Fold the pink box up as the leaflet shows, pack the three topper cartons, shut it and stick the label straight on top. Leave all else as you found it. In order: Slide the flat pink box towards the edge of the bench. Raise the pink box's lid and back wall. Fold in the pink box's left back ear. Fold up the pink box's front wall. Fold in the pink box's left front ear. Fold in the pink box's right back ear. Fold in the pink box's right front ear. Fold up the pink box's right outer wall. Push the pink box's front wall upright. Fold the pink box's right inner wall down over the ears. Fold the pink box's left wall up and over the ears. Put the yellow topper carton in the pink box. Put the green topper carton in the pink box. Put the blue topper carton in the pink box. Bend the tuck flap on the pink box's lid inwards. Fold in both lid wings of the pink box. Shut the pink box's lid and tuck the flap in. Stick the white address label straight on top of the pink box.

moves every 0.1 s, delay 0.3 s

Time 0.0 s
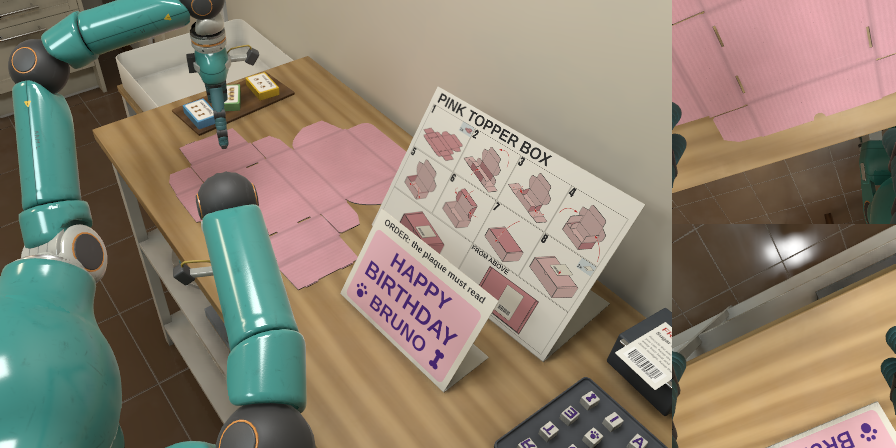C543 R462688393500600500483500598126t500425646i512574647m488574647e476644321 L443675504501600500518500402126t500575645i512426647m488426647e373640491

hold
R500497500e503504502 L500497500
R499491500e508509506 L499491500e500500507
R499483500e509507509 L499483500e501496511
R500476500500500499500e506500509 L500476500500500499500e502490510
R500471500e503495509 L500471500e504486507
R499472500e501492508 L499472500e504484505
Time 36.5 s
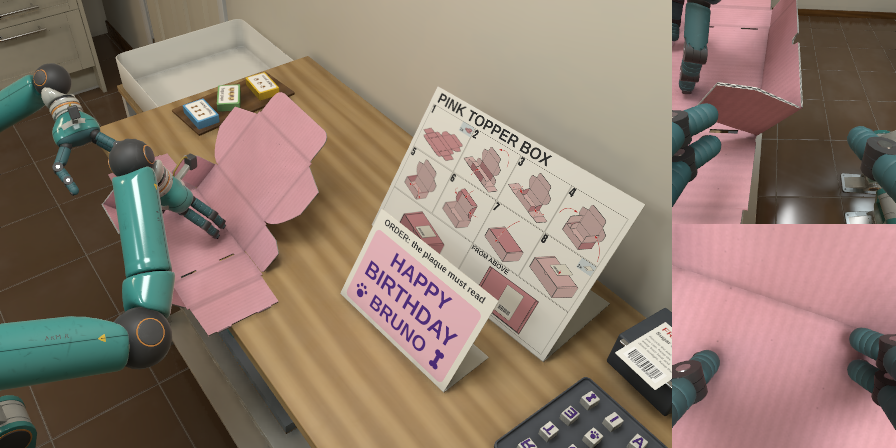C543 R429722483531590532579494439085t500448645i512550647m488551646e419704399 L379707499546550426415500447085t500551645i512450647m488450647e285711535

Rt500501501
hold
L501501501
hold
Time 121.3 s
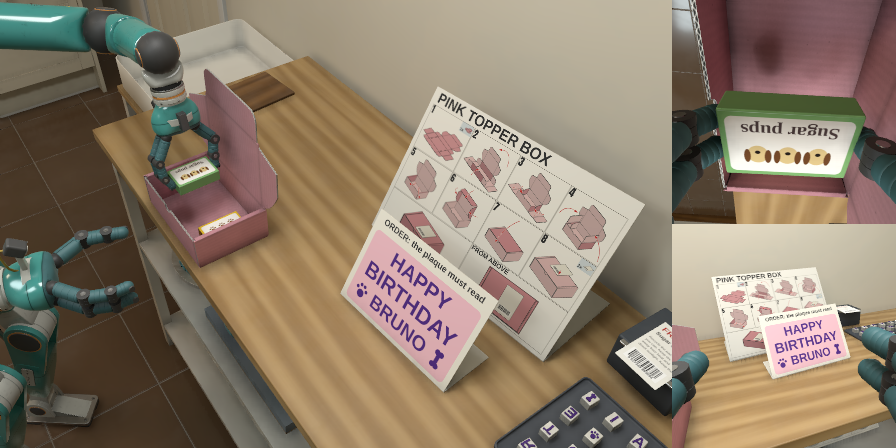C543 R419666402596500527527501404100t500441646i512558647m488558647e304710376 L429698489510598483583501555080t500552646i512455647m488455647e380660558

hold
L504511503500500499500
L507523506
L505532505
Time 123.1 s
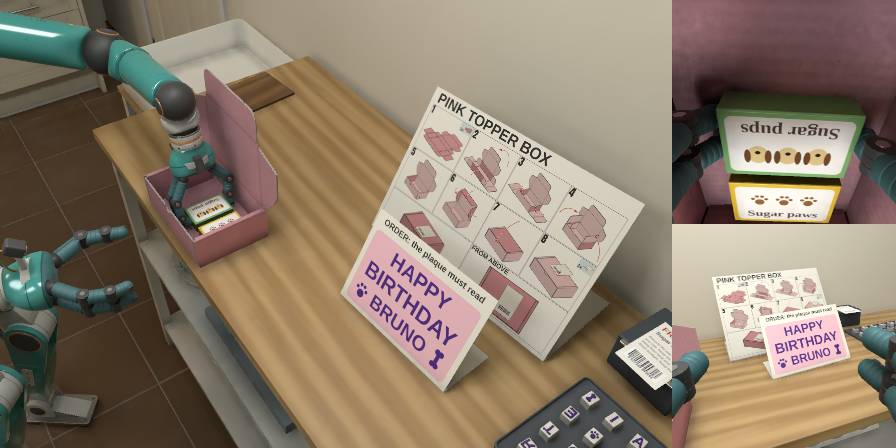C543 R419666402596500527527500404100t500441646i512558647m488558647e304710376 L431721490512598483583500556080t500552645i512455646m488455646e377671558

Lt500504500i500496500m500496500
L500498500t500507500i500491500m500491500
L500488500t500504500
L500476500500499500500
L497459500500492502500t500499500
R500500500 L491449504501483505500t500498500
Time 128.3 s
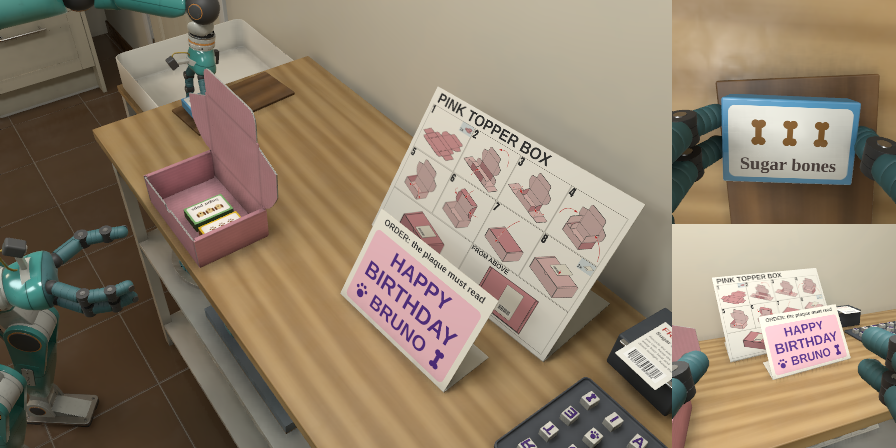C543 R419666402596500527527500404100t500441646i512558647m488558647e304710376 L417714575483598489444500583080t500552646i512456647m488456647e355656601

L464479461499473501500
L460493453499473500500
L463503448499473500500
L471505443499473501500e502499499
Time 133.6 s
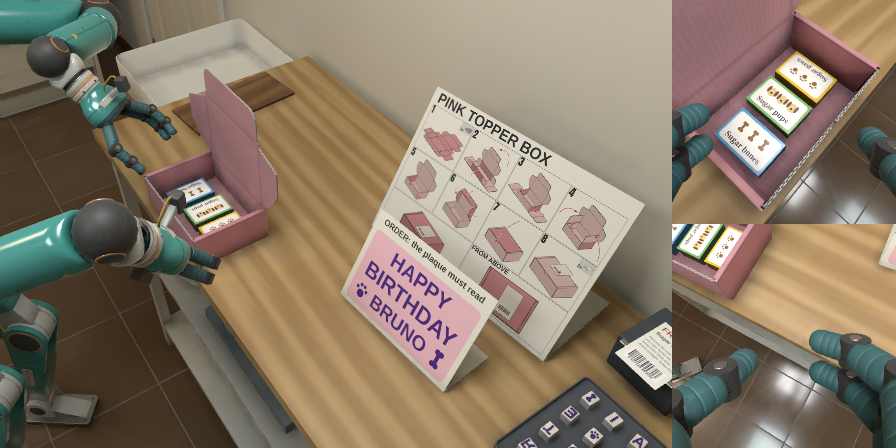C543 R440677412521582553590505457033t500474645i512525647m488525647e357651382 L410686495568571480472500404096t500557646i512444647m488444647e371664579

B500499501
B500497504
B501493509
B502489515
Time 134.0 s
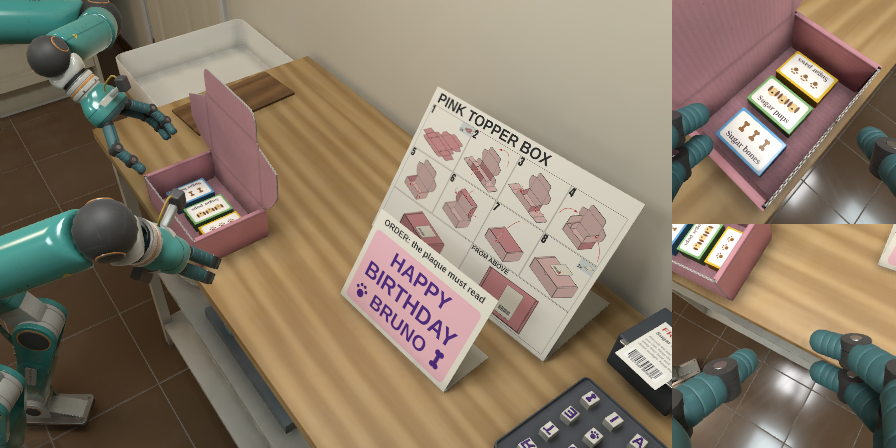C543 R440677412521582553590505457034t500474646i512525647m488525647e357651382 L410686495568571480472500404096t500557646i512444647m488444647e371664579

B503484521
L501501499 B503481526
B504477530
B505474534
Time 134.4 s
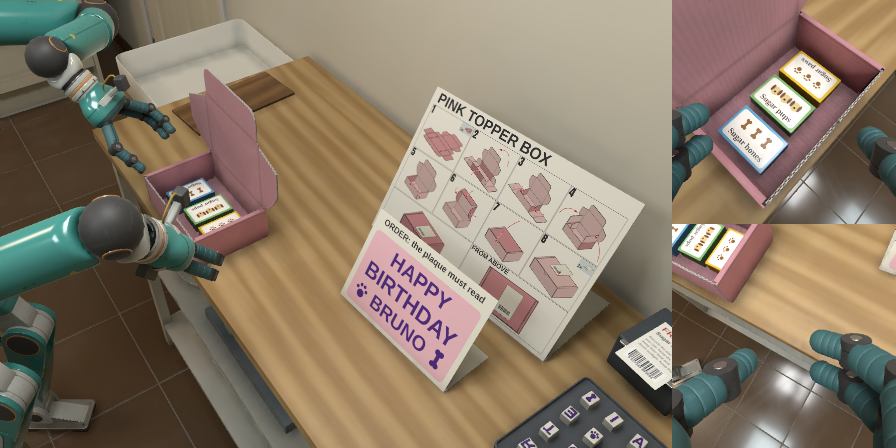C543 R443677413520582554591505459034t500474646i512525647m488525647e361651381 L410686496568571483475500403096t500557646i512444647m488444647e367664578

B505471539
B506469542
B506466545
B507464548
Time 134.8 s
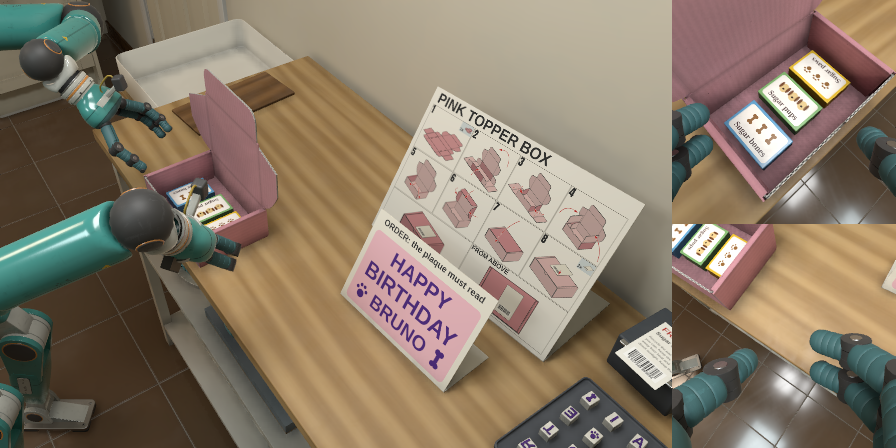C543 R449677418514582555595505468034t500474646i512525647m488525647e371651378 L409686497570571489485500401096t500557646i512444647m488444647e357664575

B507463550
B507463551
B507462552
B507462552
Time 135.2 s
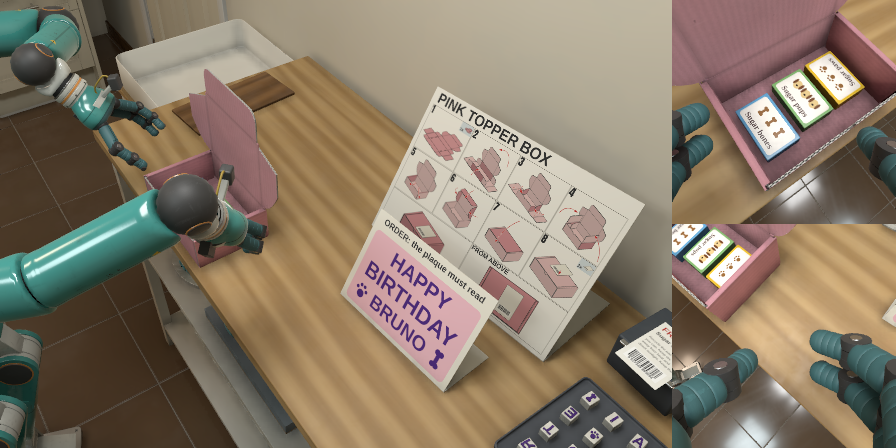C543 R456677425508582557598505480034t500474646i512525647m488525647e382651376 L407686499570571497496500400096t500557646i512444647m488444647e348664570

B508462551
B508462550
B507464548
B506466546
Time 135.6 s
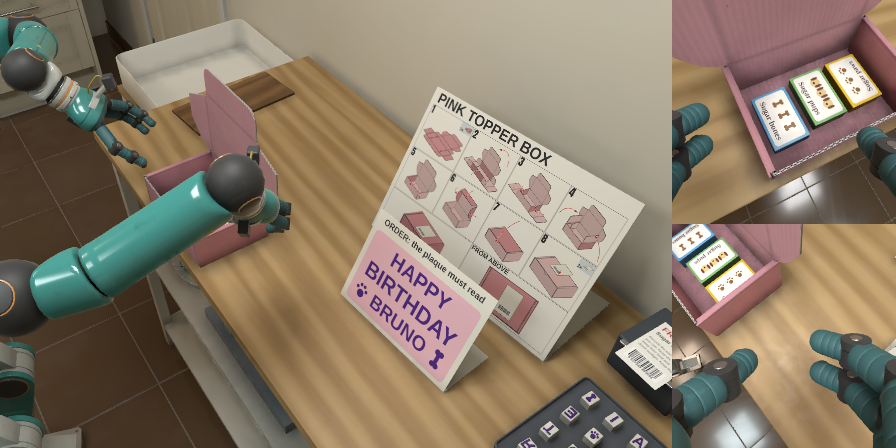C543 R465677437498582557600505497034t500474646i512525647m488525647e403651376 L404686501570571510514500401096t500557646i512444647m488444647e332664560

B506468543
B505470540
B505473537
B504477532
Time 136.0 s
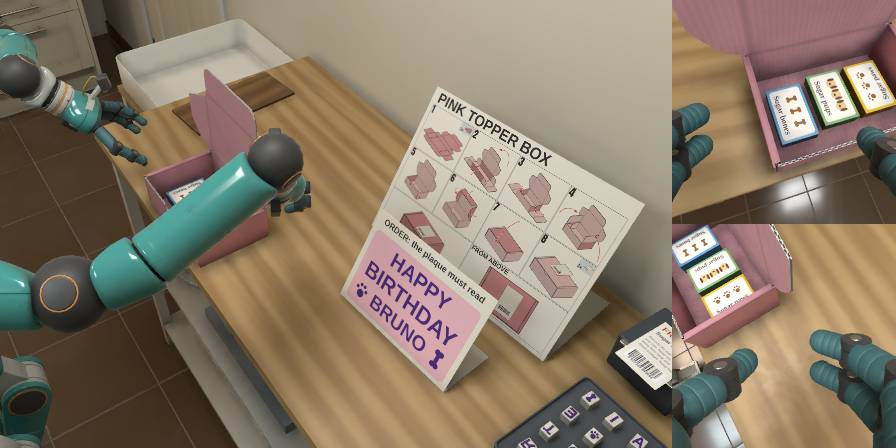C543 R471678446490582556599505510034t500474646i512525647m488525647e415651377 L402686502568571518526500403096t500557646i512444647m488444647e324664553

B503480527
B503484522
B502488516
B501492511
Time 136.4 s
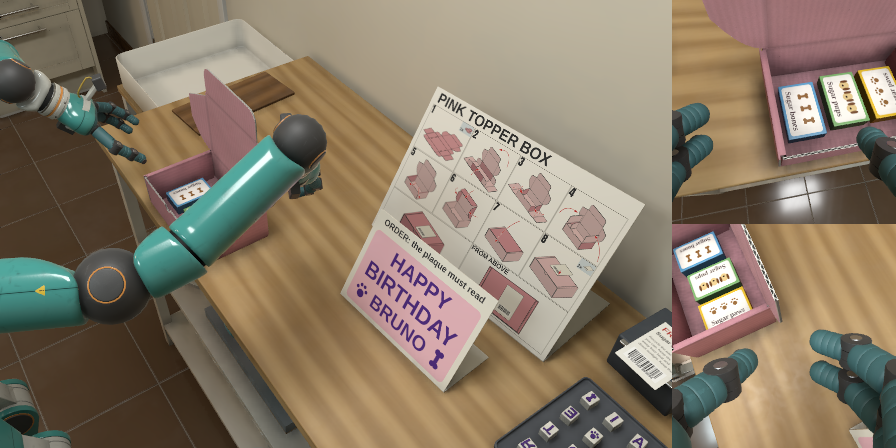C543 R475677454484582555598505521034t500474646i512525647m488525647e426651380 L400686502565571526537500407096t500557646i512444647m488444647e317664545

B500495506
hold
hold
hold
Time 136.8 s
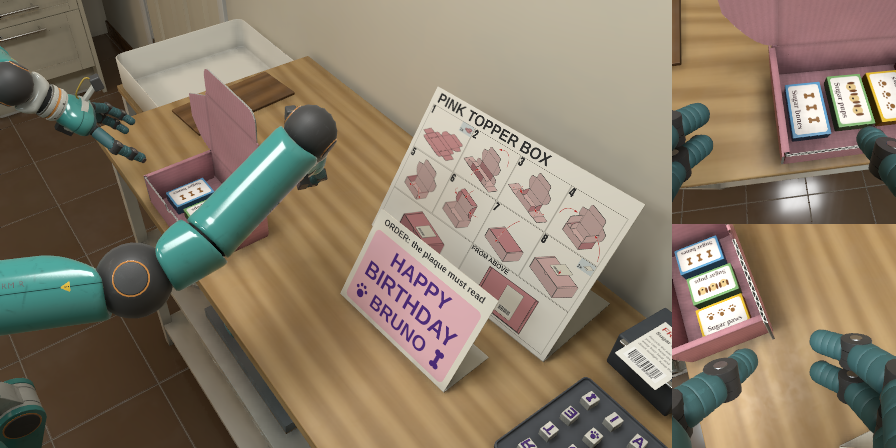C543 R476678459481582554596505526034t500474646i512525647m488525647e432651382 L398686503564571529542500409096t500557646i512444647m488444647e313664540

L502498502500502499500t500498500
L509486509498513493500t500489500i500509500m500508500
L517472517497524487500t500487500i500512500m500511500
L521465522497529483500i500512500m500511500
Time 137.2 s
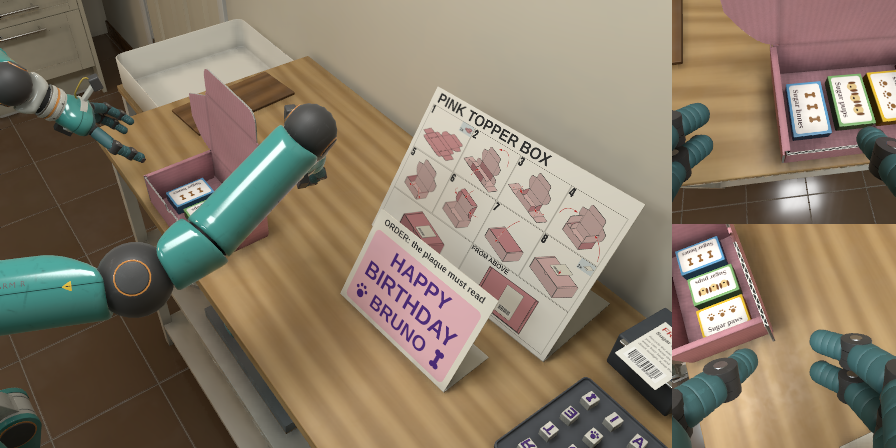C543 R476677459481582554596505526034t500474646i512525647m488525647e432651382 L398686503564571529542500409096t500557646i512444647m488444647e313664540

L523465522497530483500i500512500m500511500
L522471521497527484500t500497500i500512500m500511500e472484505
L520476519497522486500t500497500i500512500m500511500e485485503
R501500500 L519480519497520488500t500494500i500512500m500512500
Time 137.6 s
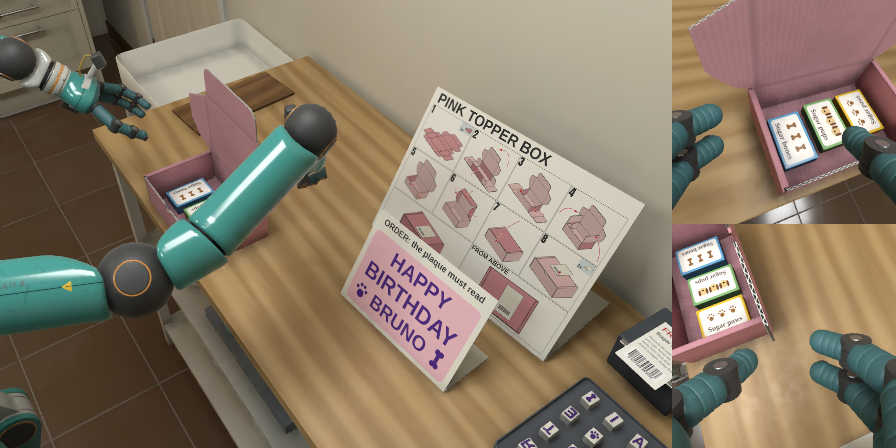C543 R476677459481582554596505526034t500474646i512525647m488525647e432651382 L405676508579561507514492401076t500546646i512454647m488453647e299661545

L520484520498518488500t500491500i500511500m500512500
L522489520498517488500t500488500i500505500m500506500e523529493
L523492519499518489500t500488500i500505500m500506500e535540488
R501500500 L521495518499518490500t500498499i500503499m500503499e541533485
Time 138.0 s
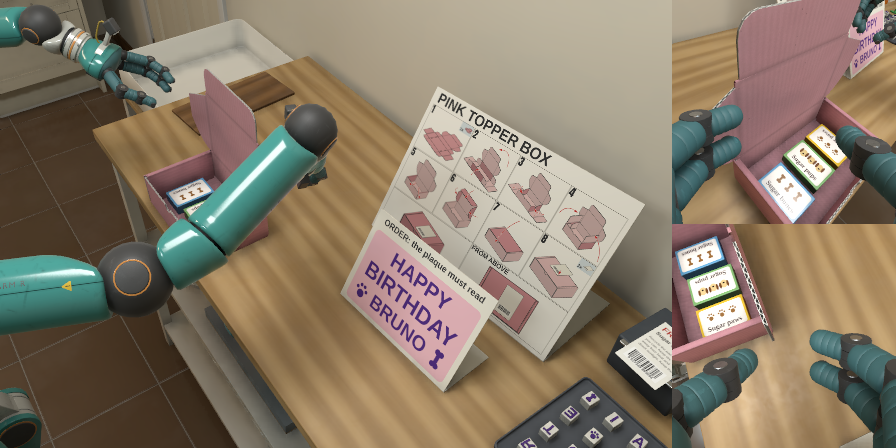C543 R476677459481582554596505526034t500474646i512525647m488525647e432651382 L414665516586544474477489403059t500542646i512467647m488465647e292656546

L520498517499517490500t500490497i500511497m500512497
L519498517499515490500t500498499i500502499m500502499
L519501517499514491500t500487497i500507498m500508498
L514501512499510493500t500500501i500496501m500496501
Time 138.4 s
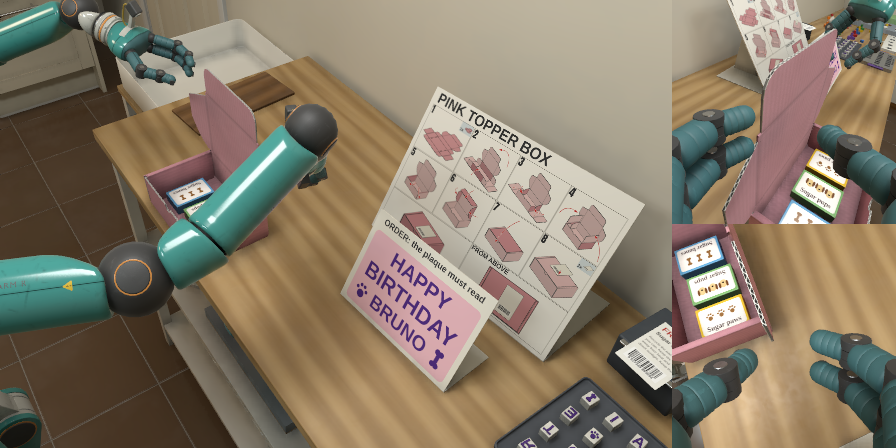C543 R476678459481582554596505526034t500474646i512525647m488525647e432651382 L424661524581527448449492415040t500531645i512475646m488474647e310670540

L507500505500505497500t500496500i500502500m500502500
L501501502t500504502i500495501m500495501
R500499500 Li500497501m500497501
L500501501500499500500
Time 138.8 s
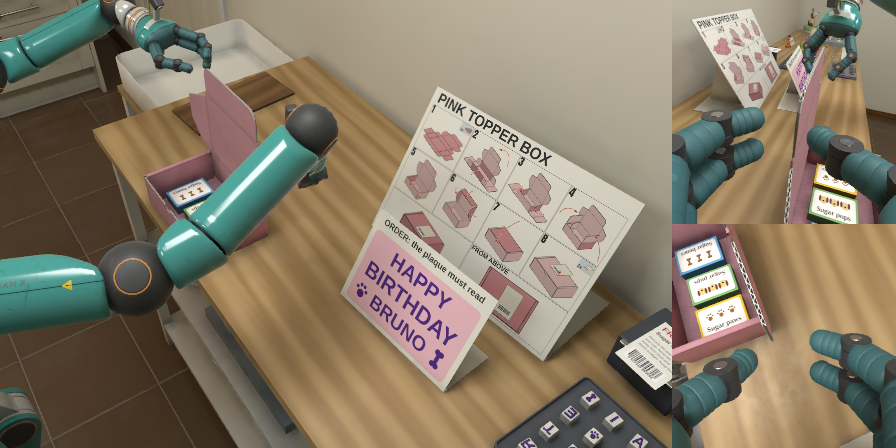C543 R476677459481582554596505526034t500474646i512525647m488525647e432651382 L431661529573517434433497426027t500523644i512479645m488479645e324668534

R501501500500500501500 Li500498501
hold
hold
hold
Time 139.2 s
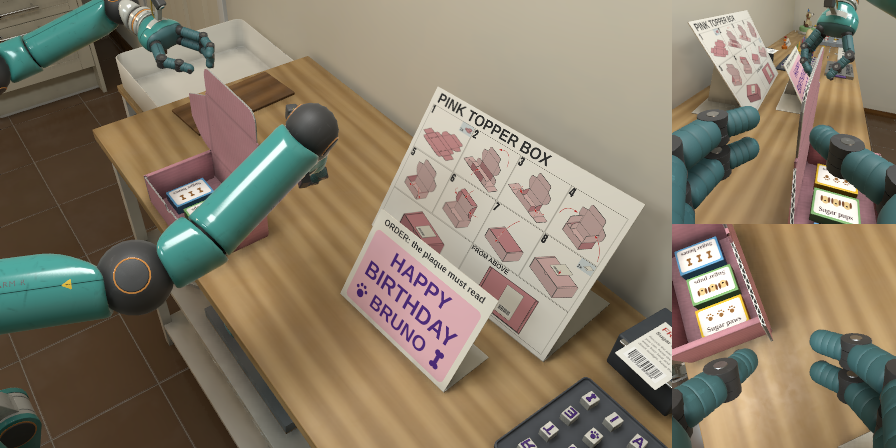C543 R476677459481582554596505526034t500474646i512525647m488525647e432651383 L431661529573517434433497426033t500526645i512476646m488476646e324668534

hold
R500499499 L504501491500503500500t500496500i500505500m500505500
R499499499500499499500 L509502481500505500500
R500500499 L511501479500504500500t500496500i500505500m500505500
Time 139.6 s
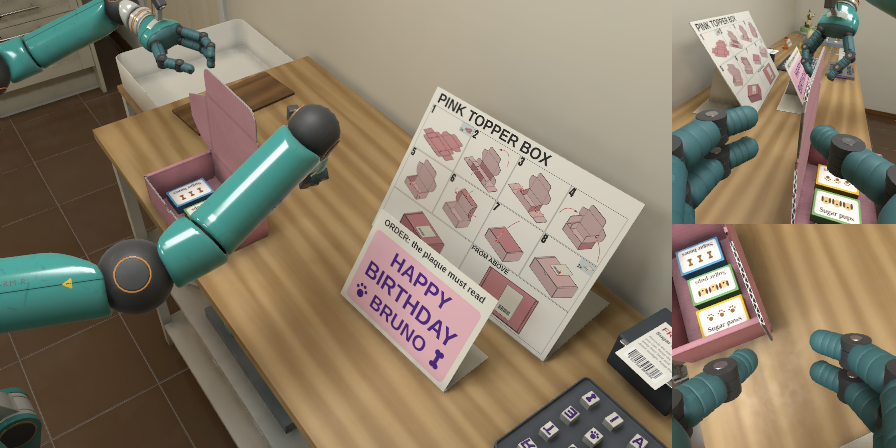C543 R476677459481582554596506526034t500474646i512525647m488525647e432651383 L431661529573517434433497426034t500526645i512475647m488475647e324668534

L509501484t500496500i500505500m500505500
L508500487t500496500i500505500m500505500
L508500488t500496500i500505500m500505500
L505500493t500496500i500505500m500505500
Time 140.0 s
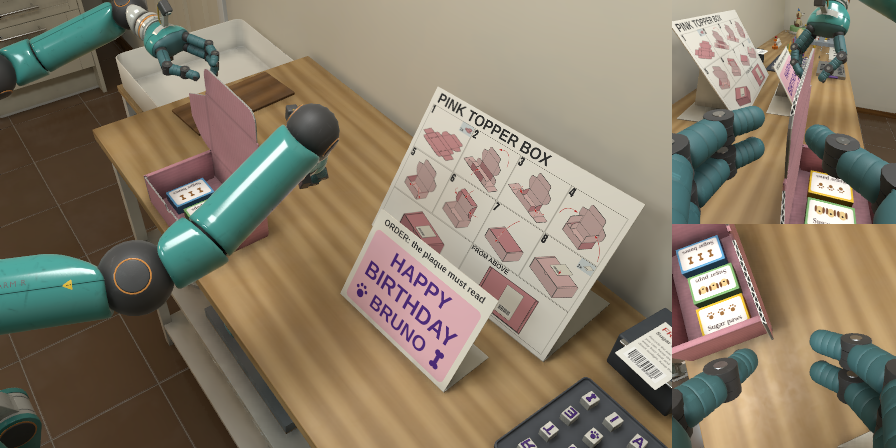C543 R476677459481582554596505527034t500474646i512525647m488525647e432651383 L435662522569517430430497429024t500522645i512480647m488481647e328669532

L502500497502500499500t500496500i500505500m500505500
L498501498512500489500t500496500i500505500m500505500
L495503497522500479500t500496500i500505500m500505500
L492505496527500474500t500496500i500505500m500505500e481518502
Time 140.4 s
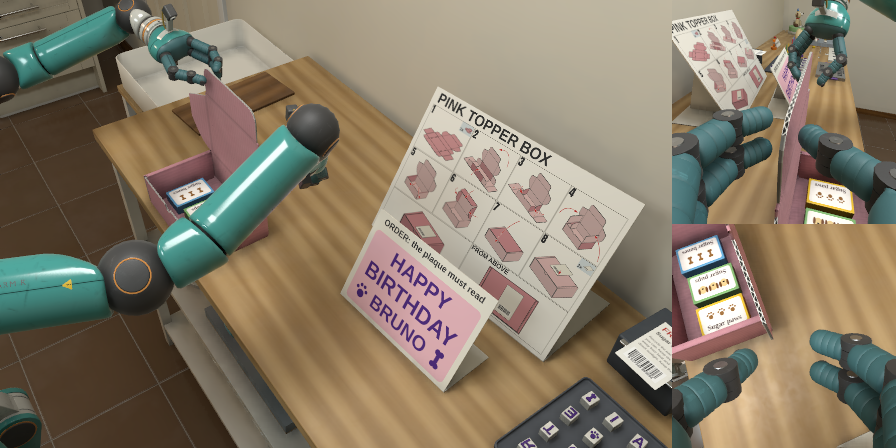C543 R476677459481582554596505527034t500474646i512525647m488525647e432651383 L437662518570517430430497429015t500518645i512485647m488485647e329669531

L492506495528500473500t500496500i500505500m500505500e481520501
L491507494528500472500t500496501i500503500m500505500e482523498
L491511493528501473500t500495498i500506497m500504498
L492512493529501473500t500486493i500516492m500510494
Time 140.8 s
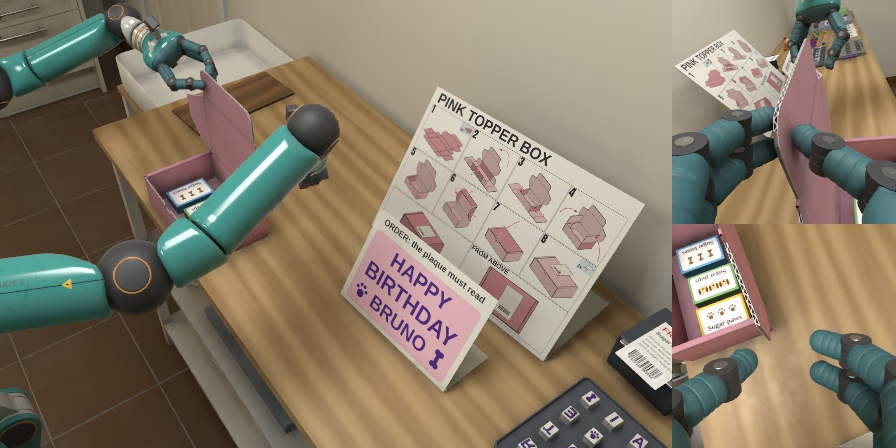C543 R476677459481582554596505527034t500474646i512525647m488525647e432651383 L435663517575516436436540435006t500513645i512490647m488491647e324674532

L494516494528500473500t500478487i500527486m500516490
L494519496528500473500t500479487i500531484m500515491
L495521497529500474500t500480488i500533483m500515492
L497522500529500473500t500481489i500530485
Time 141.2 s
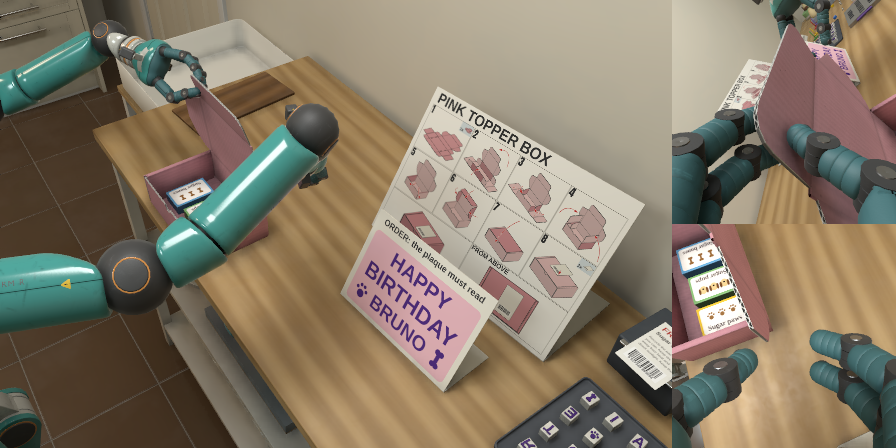C543 R476677459481582554596505527034t500474646i512525647m488525647e432651383 L430666514581507441467588465001t500509644i512484648m488498644e316687529

L499520501529500473500i500525487m500517491
L501519502529500474500i500523488
R500499500 L502518503527499476500e505511486
L501513503516500485500e503506492
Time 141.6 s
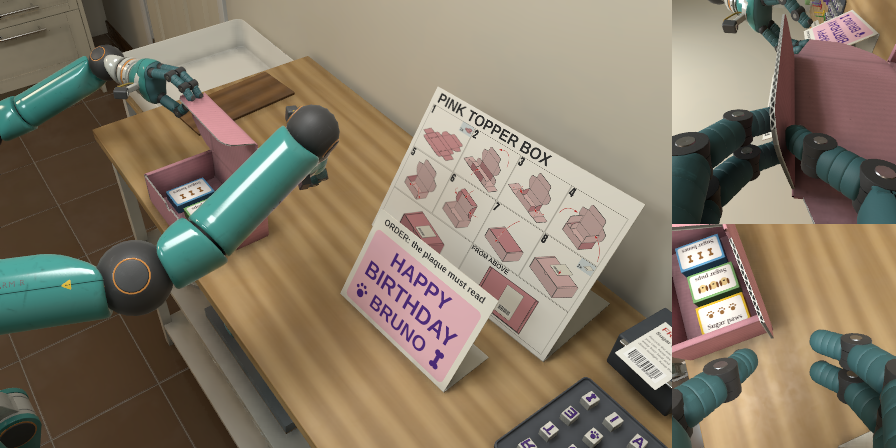C543 R476678459481582554596505527034t500474646i512525647m488525647e432651383 L429672513582497442507600505000t500508643i512492646m488496644e315698521

L500508502506500494500e501502497
L500505502501500500500i500520490m500519490
hold
hold
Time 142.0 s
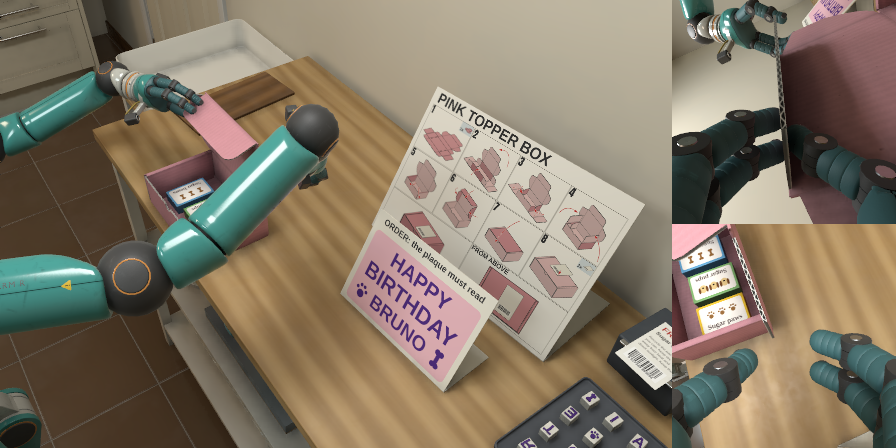C543 R476677459481582554596505527034t500474646i512525647m488525647e432651382 L429676513581491442531590530000t500508644i512492646m488496644e316701517

hold
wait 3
R501500501 L499501500493500507500t500490495i500511495m500510495
L497498499487500513500t500499500i500501500m500501500
R500500501 L496496499485500516500t500501500i500498500m500499500
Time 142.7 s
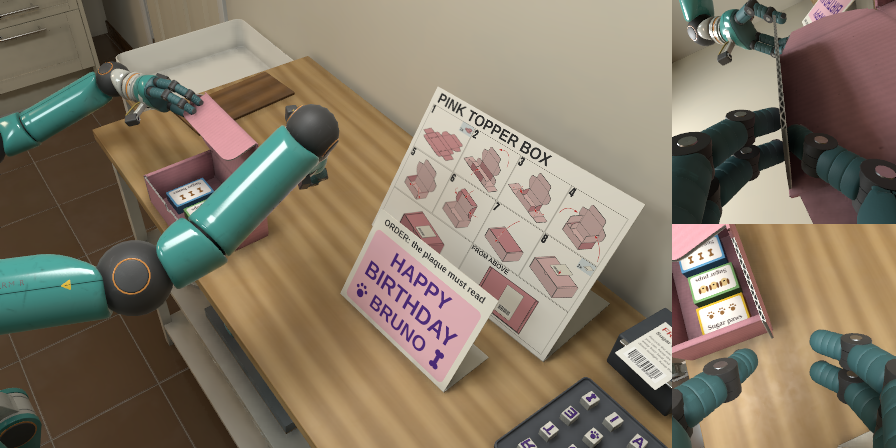C543 R476677459481582554596505527034t500474646i512525647m488525647e432651383 L429676513581492442531590530000t500508644i512492646m488496644e316700517

L496495498484500516500t500502500i500497500m500498500
L497493499483500516500t500504499i500497499m500497499
L499493500483501517500t500509500i500492499m500490500
L501492500483501517500t500514501i500485499m500481500
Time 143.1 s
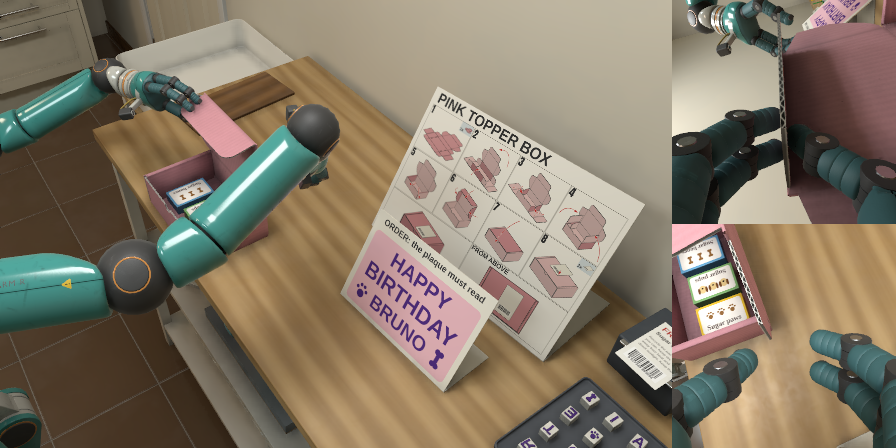C543 R476677459481582554596505527034t500474646i512525647m488525647e432651383 L428674513582495443518597517000t500510644i512491647m488494645e314700519

L500492502484500516500i500484499m500483501
L493493511486500513500t500508501i500490500m500489501
L487494521489500511500i500497501m500497501
L484496526490497513500i500502501
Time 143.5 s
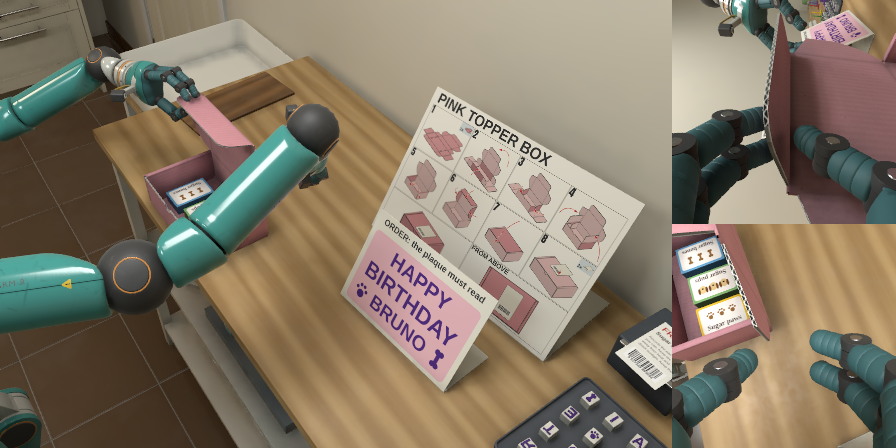C543 R476677459481582554596505527034t500474646i512525647m488525647e432651383 L428671512582502443491599491023t500520645i512479646m488482645e312694525

L485497525489494516500t500501500
L488499521488489523500e478475522
L491501517487485529500e479464526
L493500516486483532500
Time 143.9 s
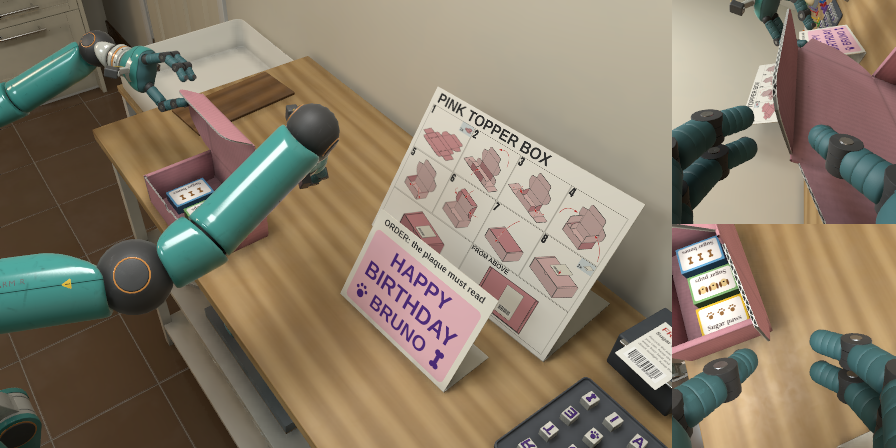C543 R476677459481582554596505527034t500474646i512525647m488525647e432651383 L422669521583509445472592474034t500525645i512474647m488475646e307689531

L494501516486483532500
L494502516486482533500
L495503516486482533500
L498506515486482533500
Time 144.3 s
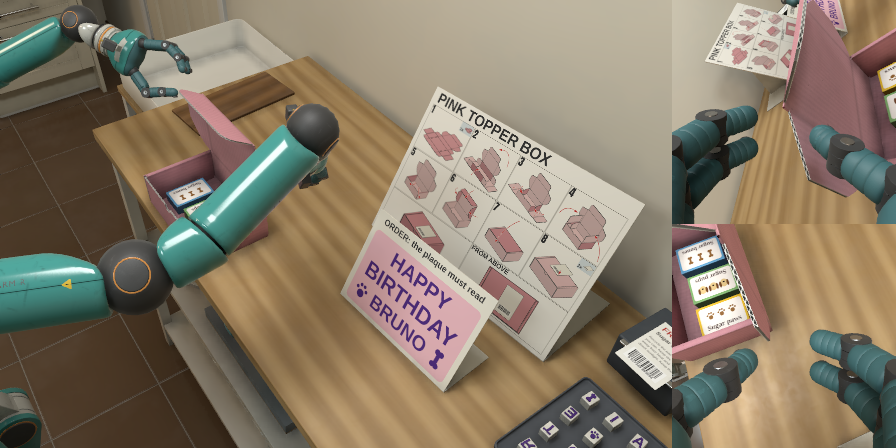C543 R476677459481582554596505527034t500474646i512525647m488525647e432651383 L419669529584536459446568450034t500526645i512475647m488475646e301672541

L501509513486482533500
L504512510486482532500
L506513507487483530500
L504509503492490520500
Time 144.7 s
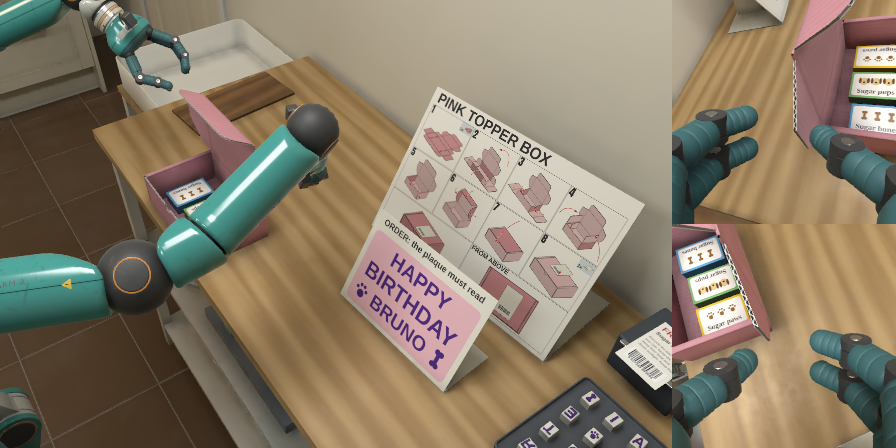C543 R476677459481582554596505527034t500474646i512525647m488525647e432651383 L417671535571563468439532427034t500526645i512475647m488475646e306660543

hold
L500501500500499501500
L500500500
hold
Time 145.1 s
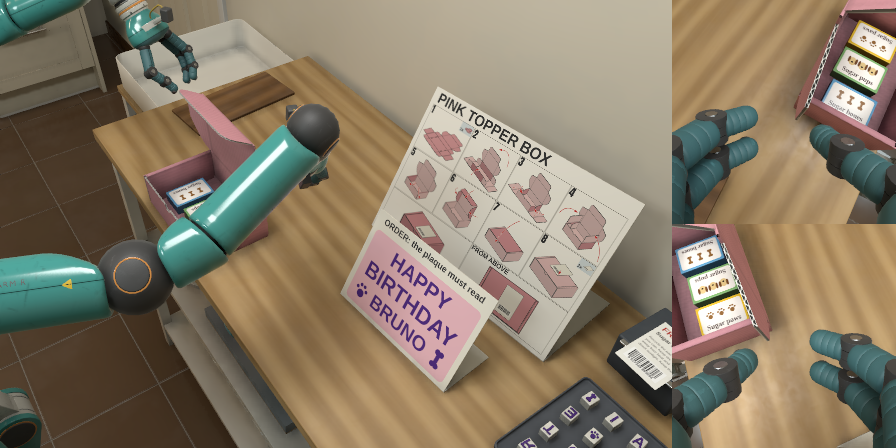C543 R476677459481582554596505527034t500474646i512525647m488525647e432651383 L418676538547583468451494413034t500526645i512475647m488475646e321651539

hold
hold
R488504508501499496500t500505500i500495500m500495500 L506505487504503496500t500496500i500505500m500505500
R477508515503497493500 L513510475507505493500
R479508516502497494500t500505500i500495500m500495500 L514510475505504495500t500496500i500505500
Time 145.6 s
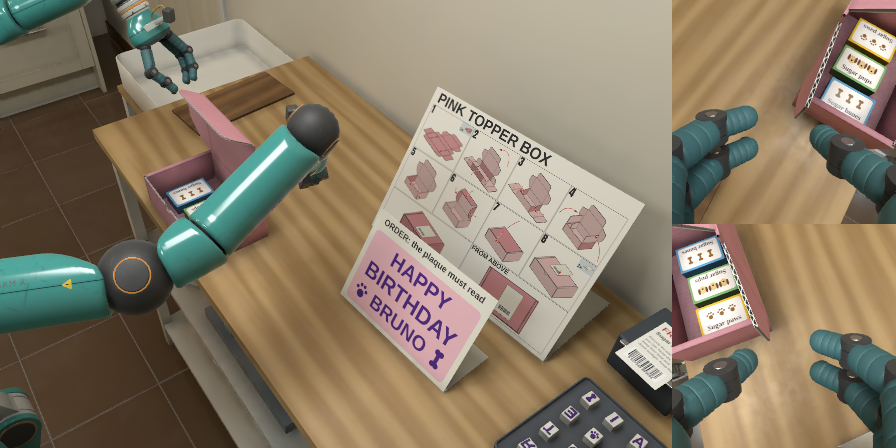C543 R476677459481582554596505527034t500474646i512525647m488525647e432651383 L418676538547583469452495413034t500526645i512475647m488475646e321651539

R487504514501498498500t500505500i500495500m500495500 L513505483502502498500t500496500i500505500m500505500
R490503515t500505500i500495500m500495500 L512503488500501500500t500496500i500505500m500504500
R491504514500499500500t500505500i500495500m500495500 L511504490499501500500t500496500i500505500m500505500
R494502508t500505500i500495500m500495500 L507502494500501500500t500496500i500505500m500505500
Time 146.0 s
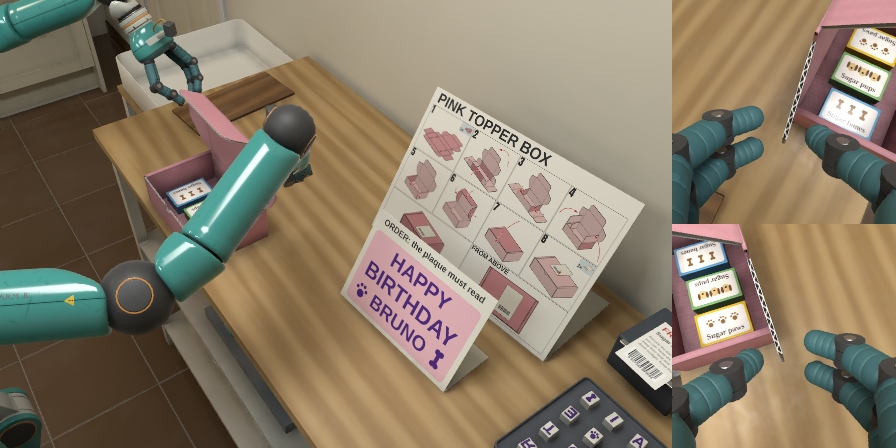C543 R470680464485582555595497530025t500478646i512521647m488521647e432657380 L422679531551581472448503415026t500522645i512479647m488479646e321654539

R497500502501501500500t500505500i500495500m500495500 L502501497t500496500i500505500m500505500
R496500498501510500500t500505500i500495500m500495500 L498500497500497499500t500496500i500505500m500505500
R492501496501519500500t500505500i500495500m500494500 L496501496500492499500t500496500i500505500m500505500e488500506
R488501495501524500500t500505500i500494500m500499500 L495501494500487499500t500496500i500505500m500505500
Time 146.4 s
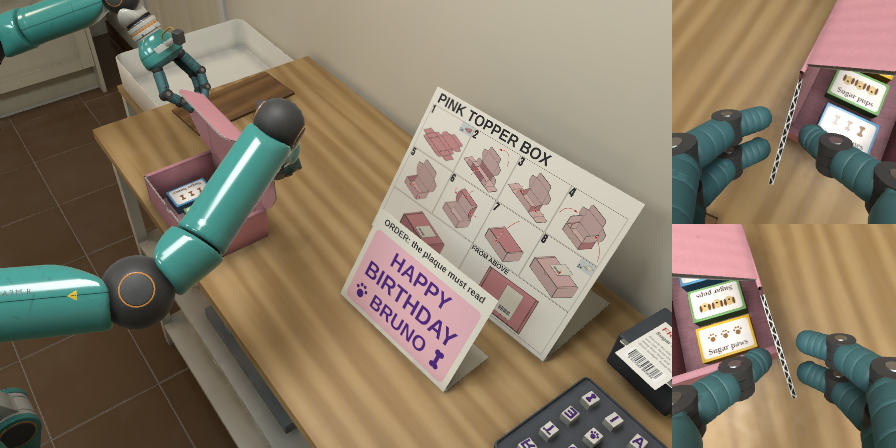C543 R466681469485582555595497531014t500484645i512515647m488515647e431658383 L427680527551581471446504416016t500518645i512485647m488484646e325655537

R487501496502526500500t500505500i500494500 L494500492500483498500t500496500i500505500m500505500
R487501498502527501500t500500499i500494500 L494501490499477498500t500496501i500505500m500501500
R487501500502529501500t500509496i500494497m500487495 L495501488498473499500t500501500i500501499m500502499
R485502502503531501500t500517491i500488493m500477491 L496502485499470497500t500491495i500507496m500511495
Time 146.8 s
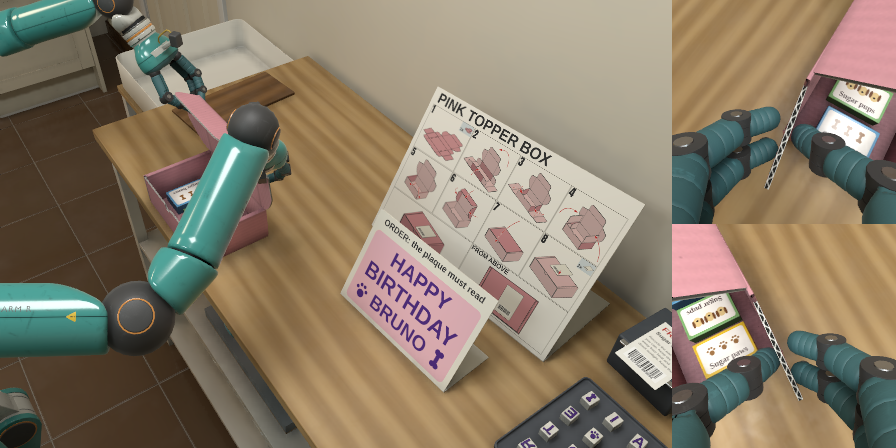C543 R464681468499581558600496508005t500489646i512510647m488512648e431663374 L425681525554581477456505410006t500513645i512490647m488489647e322655539

R484503503504532500500t500525485i500483489m500470486 L497503483500468496500t500483490i500513492m500521490
R484503504505533499500 L498503483499467495500t500477486i500518490m500526487
R485503506506533498500 L500502483499468494500t500480489m500526487
R486504507506532499500t500522487i500482490m500476488 L501503484499468493500
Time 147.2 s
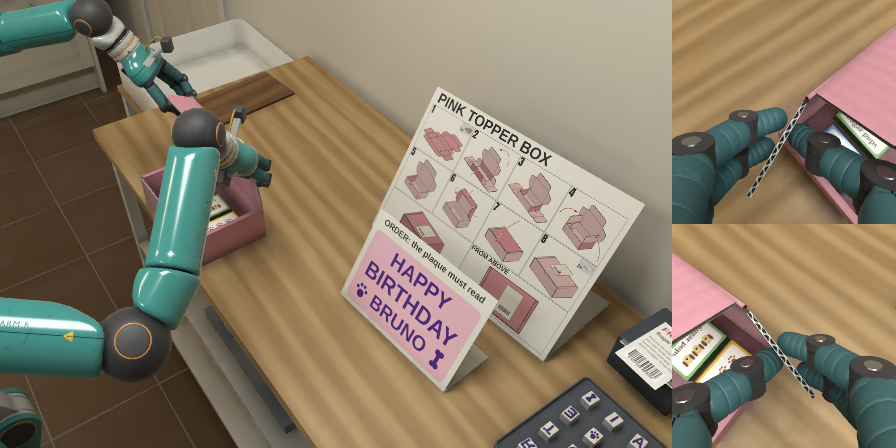C543 R459681468524579557594496466001t500492645i512504645m488515648e430668369 L423681521562579499493505400003t500511645i512494646m488487648e317655541

R487505506506530498500e492507528 L502504484499470493500i500517491
R486508502508522494500i500480489m500479489 L498507485502478489500m500522489
R485512498511513489500 L493512485506487485500e504532489
R483517494513508485500m500481491e485537490 L488517484509492482500e493549488
